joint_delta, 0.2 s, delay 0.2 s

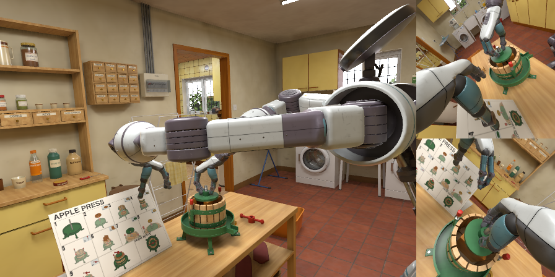R joints 119 4 -112 96 -124 59 -95, 671 262 230, 1 0 -100, 92 39 1, 25, tips 23 35 153, 35 80 155, 9 81 154. L joints 108 58 -95 64 129 -77 -83, 767 475 266, 0 -1 -100, -14 99 -1, 119, tips 21 14 152, 34 -130 153, 9 -130 154. Torso joints 502. Camera -216 1003 628, 75 -65 -14, -66 -75 -5

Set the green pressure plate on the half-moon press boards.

R518505513507522508488504t500497500i500503500m500503500 L501501500502499500501500t500500500i500500500m500500500
